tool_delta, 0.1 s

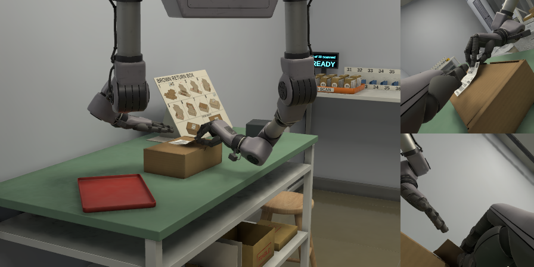R -4 421 1936, -78 37 50, -31 -93 20, 0, tips 15 36 123, 20 47 124, 5 46 124, -12 43 55, -28 40 51. L -169 444 1885, 26 94 22, -76 33 -56, 28, tips 56 -104 74, 30 -141 100, 5 -153 102, -20 -145 98, -44 -122 86. Base. Camera 1379, 0 21 98, 100 0 0

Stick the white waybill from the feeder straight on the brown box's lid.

R499500500t502517494i499490496m500494496r500499501l500500500 L480471520489497501501i500497496r500500500l500500500 B500500500
